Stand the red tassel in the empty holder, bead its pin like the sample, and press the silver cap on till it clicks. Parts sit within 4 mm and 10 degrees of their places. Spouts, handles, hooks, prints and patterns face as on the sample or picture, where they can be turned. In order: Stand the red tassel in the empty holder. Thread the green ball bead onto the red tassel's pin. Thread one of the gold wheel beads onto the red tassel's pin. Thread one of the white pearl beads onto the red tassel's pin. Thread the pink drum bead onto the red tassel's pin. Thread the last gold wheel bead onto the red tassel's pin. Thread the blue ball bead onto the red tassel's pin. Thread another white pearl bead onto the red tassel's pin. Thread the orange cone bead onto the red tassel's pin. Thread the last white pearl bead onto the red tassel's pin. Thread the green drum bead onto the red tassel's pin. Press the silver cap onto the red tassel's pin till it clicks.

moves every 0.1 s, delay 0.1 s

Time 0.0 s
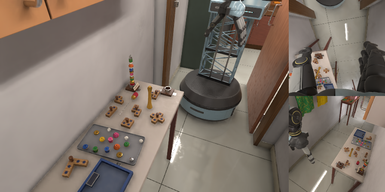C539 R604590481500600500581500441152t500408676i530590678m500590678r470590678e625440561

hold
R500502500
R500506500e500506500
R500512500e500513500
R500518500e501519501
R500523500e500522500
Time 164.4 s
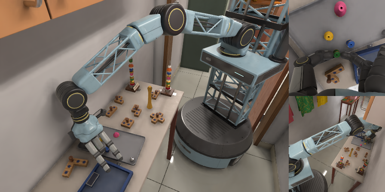C539 R447662361512599493573486433017t500479658i530625657m500520661r470625657e522556437

Rt500499499i500499501m500498498
Rt500501498i500495504m500495496r500496503
Ri500493506m500494496r500491507
Rt500503499i500493506m500494498
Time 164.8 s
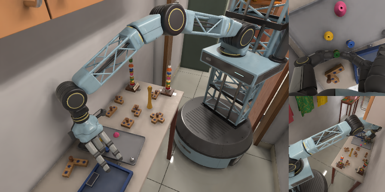C539 R447662361512599493573486434016t500479657i530621660m500518659r470620661e522556437

Rt500503499i500492506m500495499r500492506
Ri500492506r500492506
Rt500504499i500492506m500495498r500492505
Ri500492505r500492505
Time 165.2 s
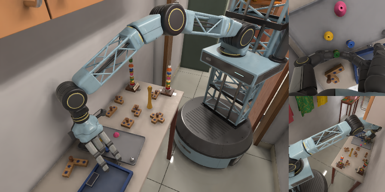C539 R447662361512599493573486433016t500479657i530612667m500518660r470611668e522556437

R500495500i500492505r500492505
R500488500r500492505
R503482493499501500500i500494503r500492505
R508481482499502500500r500493503
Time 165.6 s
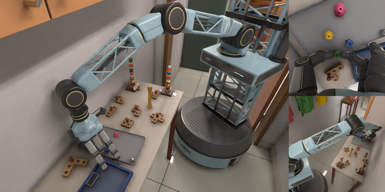C539 R447658360512599492573486433015t500479658i530603672m500518660r470601674e523554437

R518482470500506500500i500495502
R529481463501510500500i500495502r500497501
R540479468501514500500i500495502r500498501
R547477480500518500500
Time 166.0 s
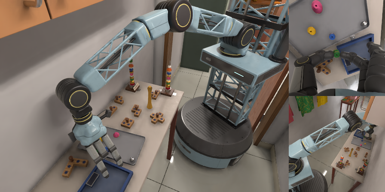C539 R458651347511599491564486425015t500479658i530597675m500518660r470596676e529547431

R549476497500520500500e524442513
R549475510500520500500e522440523
R547476519500519500500e524442526
R545477526500518499500e529444525
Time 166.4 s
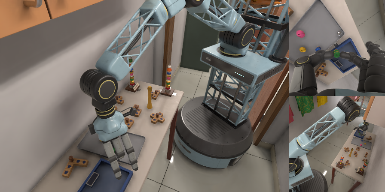C539 R475643348508599489544487411015t500479658i530595676m500518660r470595676e537530435

R543478531500518499500
R540480537500518499500
R539480540500518499500
R536480544501518499500
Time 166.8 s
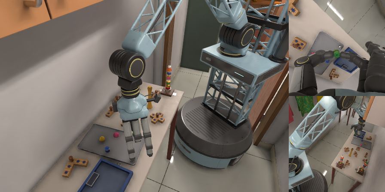C539 R492634361504599486520486403015t500479658i530595676m500518660r470595676e550507445

R534481546501518499500
R532482547501517499500
R530483548501517499500
R528483549501517499500
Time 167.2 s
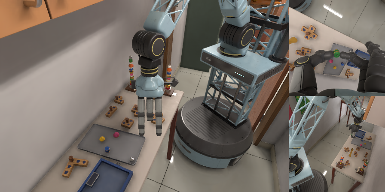C539 R506627379501599486495486401015t500479658i530595676m500518660r470595676e565490456

R527483550501517499500
R525484552501517499500
R523485552501516499500
R521486553501516499500
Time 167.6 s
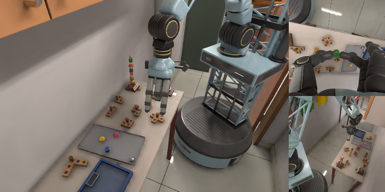C539 R518620402498599486469486406015t500479658i530595676m500518660r470595676e585477471

R520486554501517499500
R518486554501517499500
R516487555501517499500
R514488555501516499500
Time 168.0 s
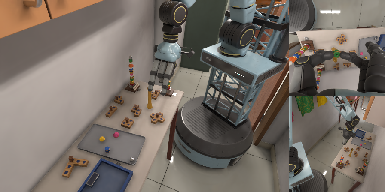C539 R524615421495599486450486415015t500479658i530595676m500518660r470595676e597472480

R512488557501517500500
R510488557501517500500
R508490555501516499500
R505492548501513499500
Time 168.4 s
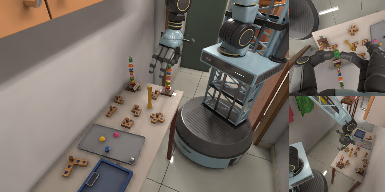C539 R529610444492599488431486429015t500479658i530595676m500518660r470595676e613468490

R502494539501509499500
R500496529
R499498520
R499500512
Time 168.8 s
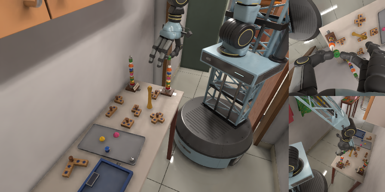C539 R530608460492599489424487437015t500479658i530595676m500518660r470595676e622467495

R500500506501500500500
R499501503
hold
hold
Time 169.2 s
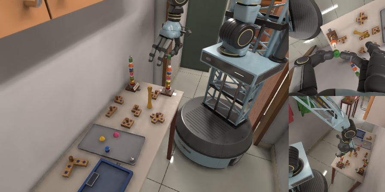C539 R530608462492599489424487437015t500479658i530595676m500518660r470595676e622467496

hold
hold
R503501498
R506502496
R507503496
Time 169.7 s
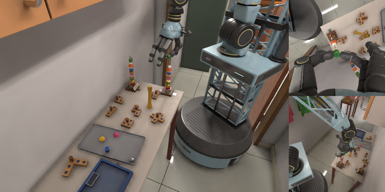C539 R530608461492599490424487437015t500479658i530595676m500518660r470595676e622467496

R505503497
R502504499
R499504500
R498505501
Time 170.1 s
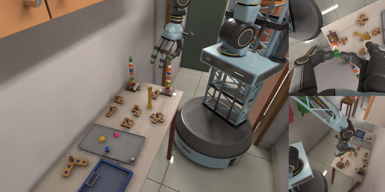C539 R532610460492599490424487437015t500479658i530595676m500518660r470595676e622467495

R498505501
R500505501
R500504500
R500503500
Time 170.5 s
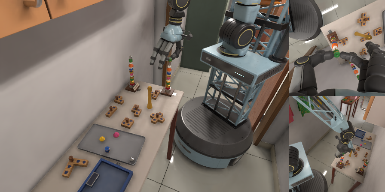C539 R531612461492599490424487437015t500479658i530595676m500518660r470595676e620467495

hold
hold
hold
R500505500
R500510500
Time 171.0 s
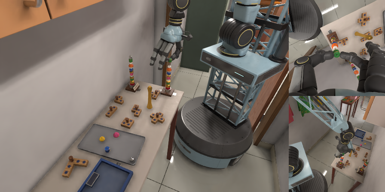C539 R531612460492599490424487437015t500479658i530595676m500518660r470595676e619467495

R500513500
R500511500t500503499m500496499
Rt500501500m500499500
R500502500t500499500m500500499
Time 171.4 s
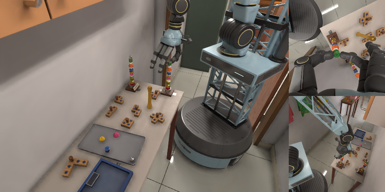C539 R531617460492599490424487437016t500479658i530595676m500519661r470595676e615468493

Rm500500499
Rt500499500m500501500
Rt500499500m500501500
Rt500496500m500503500
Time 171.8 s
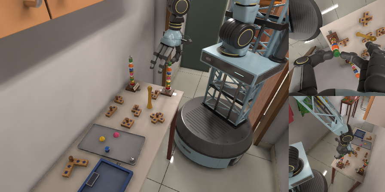C539 R531617460492599490424487437018t500478658i530595676m500520660r470595676e615468493

Rm500503500
Ri500510495r500510495
Rt500499500i500519489r500517491
Ri500520488r500519488
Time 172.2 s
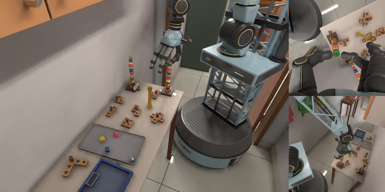C539 R531617460492599490424487437024t500475658i530600674m500523660r470600674e615468493

Ri500518488r500516489
Ri500511492r500514490
Ri500507494
Rr500505496
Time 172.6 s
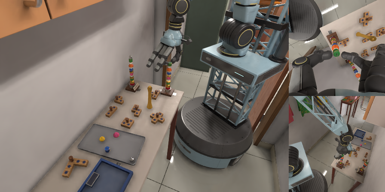C539 R531617460492599490424487437025t500475658i530621660m500523661r470621660e615468493

Ri500503498r500502498
R503499497
R508498490
R506498477500502500500
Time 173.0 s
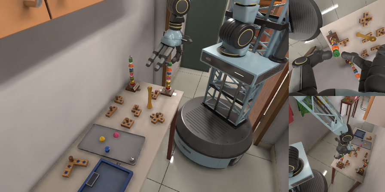C539 R533617459492599490424487437025t500475658i530623658m500523661r470624657e616467493

R498500462500504500500i500502498
R488504452500506500500
R482509449500509500500
R479513450500511500500t500504500i500502498m500496500
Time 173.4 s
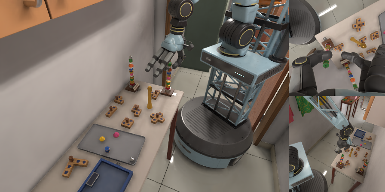C539 R531618444491599491420487442025t500475658i530623659m500523660r470624657e612468490

R478516450500513500500t500501500m500498499
R477518451499514500500t500503499i500499500m500495498r500496503
R476520453499515501500t500502500i500502498m500497500r500501500
R475522454500515501500t500500499m500499500r500501499
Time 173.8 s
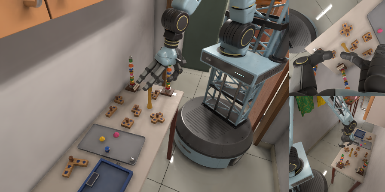C539 R522624424491599493410488458019t500477658i530620661m500519659r470622659e596472478

R476523455500515500500t500502499i500503498m500497499r500499501
R476523454501516499500t500502500i500504496m500500501r500501499
R475523455501517499500t500501500i500503497m500498499r500500501
R475523454501517499500t500500501m500501501r500502499
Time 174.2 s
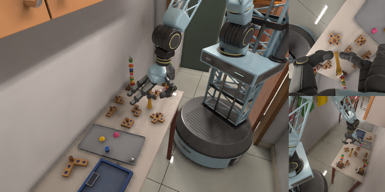C539 R512634406491600496403490478015t500479657i530623659m500517660r470623658e582480462

R475522455501517498500t500501500
R474521455501516498500i500501499
R475521453500516499500t500501500
R475520453500517500500
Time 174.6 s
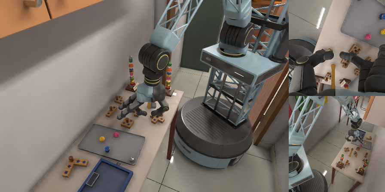C539 R501644385494600501400494504015t500479657i530624657m500518660r470623658e570496440

R476518452499517500500r500502498
R476517452499517500500
R477516452499517501500
R478515453500516501500
